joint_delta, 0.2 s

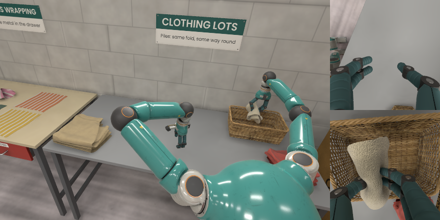R joints 119 72 -69 47 -91 105 -61, 623 -463 184, 2 -3 -100, -46 -89 2, 16, tips 0 -37 145, 12 -4 144, -12 -4 144. L joints 150 73 -103 124 -78 73 78, 464 143 155, 26 0 -97, 97 0 26, 53, tips 0 35 146, 12 -35 147, -12 -34 146. Torso joints 362. Base. Camera -289 427 828, 82 -22 -52, -24 -97 4

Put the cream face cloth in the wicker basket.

R478484499479502480485486t500525493i500484491m500485491 L500500500500500500500501t500500500i500500500m500500500 B500500500
